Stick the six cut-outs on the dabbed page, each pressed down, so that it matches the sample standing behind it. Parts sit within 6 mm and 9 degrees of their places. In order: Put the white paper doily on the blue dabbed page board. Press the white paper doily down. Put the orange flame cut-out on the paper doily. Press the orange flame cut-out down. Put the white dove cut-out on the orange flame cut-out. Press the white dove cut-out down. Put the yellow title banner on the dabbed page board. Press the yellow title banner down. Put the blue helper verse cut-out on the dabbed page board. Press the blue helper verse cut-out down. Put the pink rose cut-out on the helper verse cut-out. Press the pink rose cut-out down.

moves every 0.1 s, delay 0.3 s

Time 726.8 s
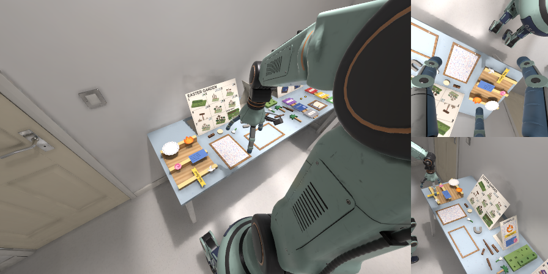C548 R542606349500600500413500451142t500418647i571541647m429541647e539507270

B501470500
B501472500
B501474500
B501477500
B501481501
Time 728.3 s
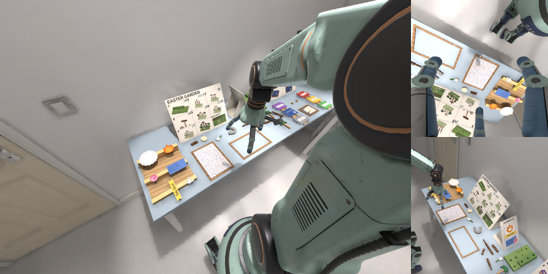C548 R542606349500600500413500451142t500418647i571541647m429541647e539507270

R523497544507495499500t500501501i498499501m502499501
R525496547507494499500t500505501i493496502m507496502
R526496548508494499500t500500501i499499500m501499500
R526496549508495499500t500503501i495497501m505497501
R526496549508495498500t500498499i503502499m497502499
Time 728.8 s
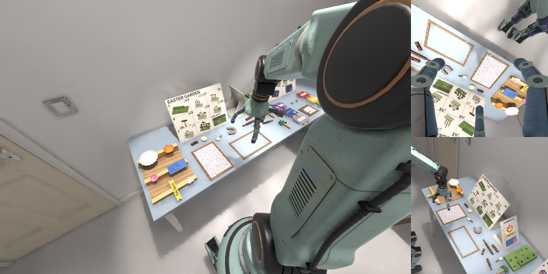C548 R549605363500600506416504446137t500423647i566538647m434538647e540508279

R525496548508494498500t500502499i498499500m502499500
R526496548509494499500t500499498i503502498m497502498
R526496549509494499500t500499499
R526496549508494499500
R525496549508495499500
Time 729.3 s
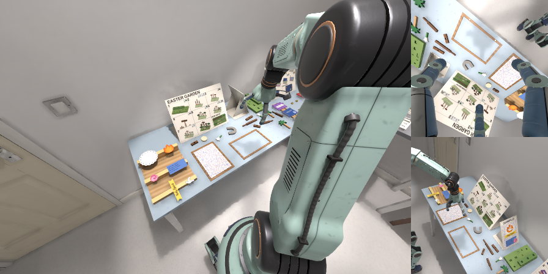C548 R563603389501598519422513439131t500425647i563536648m437536648e545514297

R526496549509495499500
R526496548509494499500
R526496549509494499500
R526496549508494499500
R525496547508495499500
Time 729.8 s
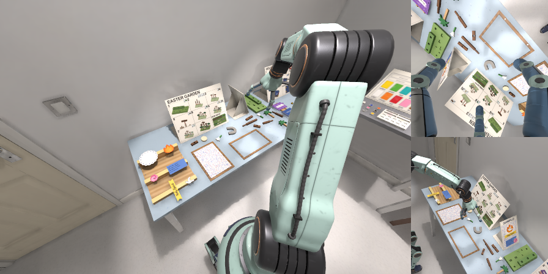C548 R577601416499595532429522433135t500424646i565538646m435538646e553524314

R520497539507496499500
R514498529506497499500
R507498516
R503499506502499500500
hold
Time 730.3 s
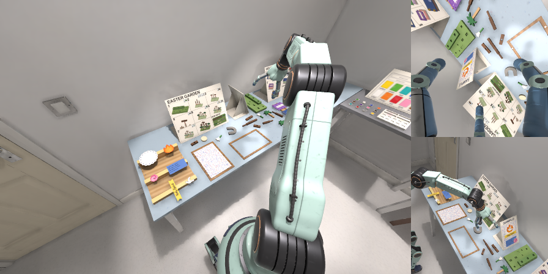C548 R590599441497590543436532430135t500424646i565538646m435538646e564543331

hold
hold
R489502495499502500500
R476504490498504501500
R464504484497507502500
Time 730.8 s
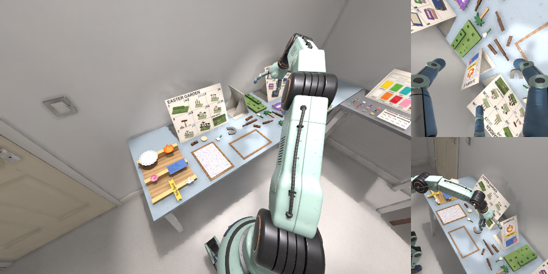C548 R592598445496589546438534429135t500424646i565538646m435538646e566548334

R457506480496509503500
R454507479496509503500
R452508478495509502500
R451508477495509502500
R451508478495509503500
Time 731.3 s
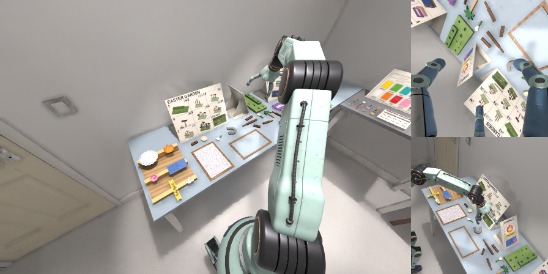C548 R578601439498590543431530434135t500424646i565538646m435538646e557537328

R451508478494510503500
R451508478494510503500
R451508478495509503500
R451509478495509503500
R452509478495509503500
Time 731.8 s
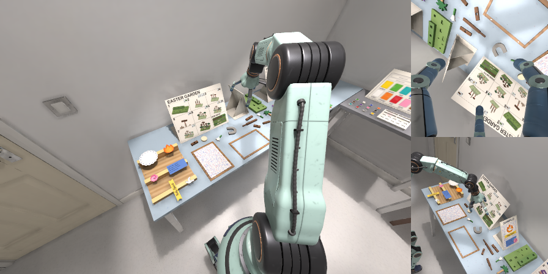C548 R552605426501593536419521446135t500424646i565538646m435538646e544528319

R451509478495509503500
R452509478495509503500
R452510478495509503500
R452510478495509503500
R451510478495509504500
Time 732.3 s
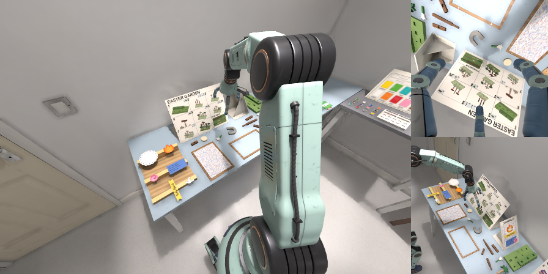C548 R525610414502596527409513460135t500424646i565538646m435538646e534524314

R451511478495509504500
R452511478495509503500
R453511478495509503500
R452511478495509503500
R452512478495509503500
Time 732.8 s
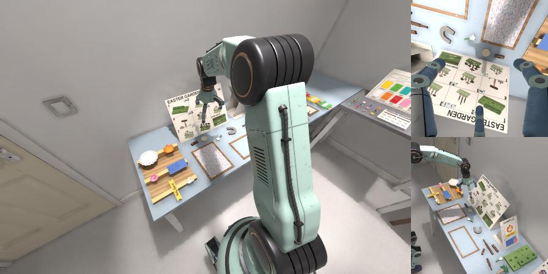C548 R499615401501598519403505476135t500424646i565538646m435538646e525525312

R452513478495509504500
R452513478495509504500
R453513478495509503500
R453514479496509503500
R453515479496509503500
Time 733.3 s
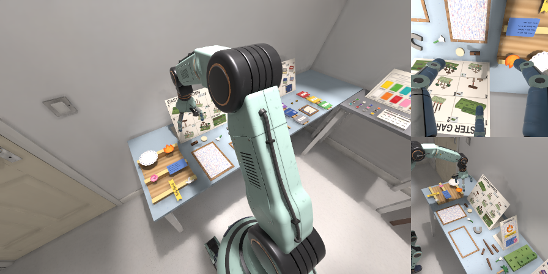C548 R473622389498599510400499493135t500424646i565538646m435538646e514528312

R453516479495509504500
R453517478495509504500
R454518479496509503500
R455519479496509503500
R456522479495509504500
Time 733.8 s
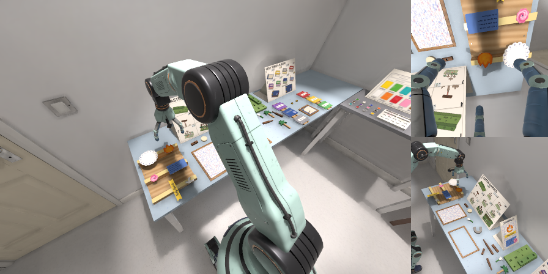C548 R447630377495600503401494510135t500424646i565538646m435538646e502535313

R456524480495509504500
R458527481496509504500
R461530482496509503500
R469532486495509503500
R478531491496509504500
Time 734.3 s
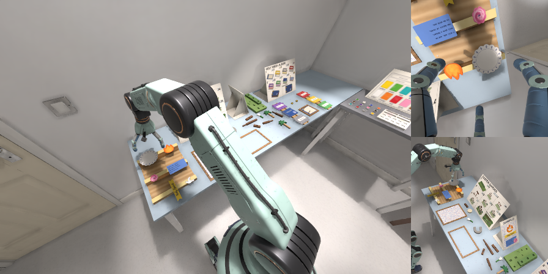C548 R420642364489599495405491530135t500424646i565538646m435538646e487550313

R488526495497508503500
R495518498498505502500
R498510499498503502500
R500504500
hold
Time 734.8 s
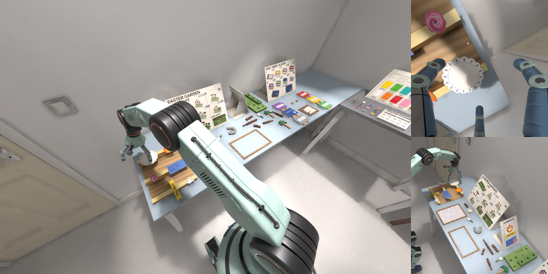C548 R408658358484598490411490545135t500424646i565538646m435538646e480561314

hold
R500501500
hold
hold
hold
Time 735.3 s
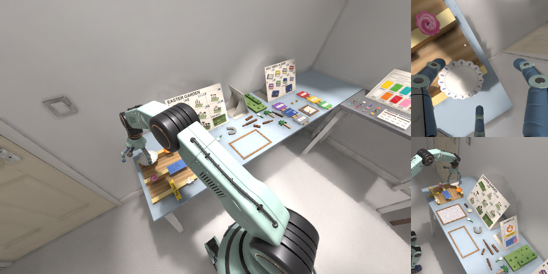C548 R407659358482598489412489547135t500424646i565538646m435538646e480561315

R503508499501499500500
R505517498
R503516499
R501511500
R500510500
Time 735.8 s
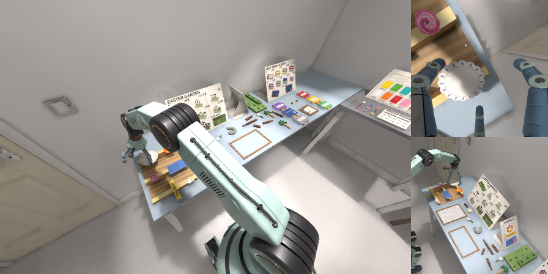C548 R409663357482598490412489546135t500424646i565538646m435538646e480562315

R499511501
R498509504
R497506506
R497503505
R497500504
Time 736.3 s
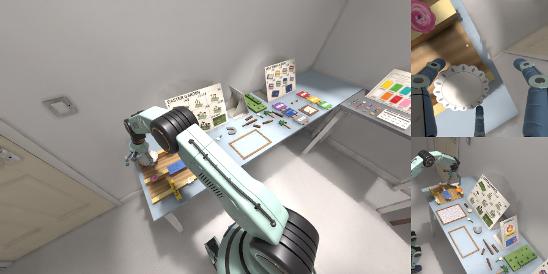C548 R408668358482598490412489546135t500424646i565538646m435538646e479565316

R498497503t500503501
R499496501
R502496498t500504501
R504497495t500501500
R503498495
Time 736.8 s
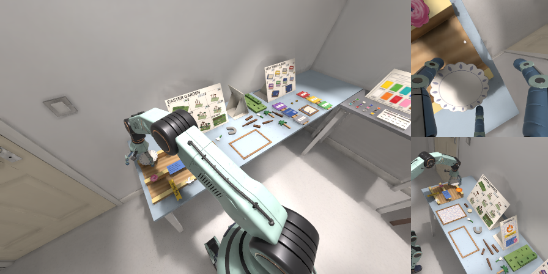C548 R407669360482598490412489546136t500423646i565538646m435538646e478568317

Rt500499500
hold
Rt500505500i495497500m505497500
hold
Ri495497500m505497500
Rt500502500i496497500m505497500
